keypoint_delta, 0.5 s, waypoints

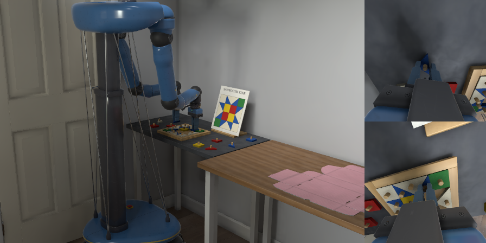R 80 773 2728, 0 100 0, 57 0 -82, 11. L -44 785 2982, 0 100 0, 42 0 -91, 26. Base. Camera 810, 0 26 97, 100 0 0

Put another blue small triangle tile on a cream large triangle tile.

R500500499494499510506500494 L501500500487500523509500477 B500500500
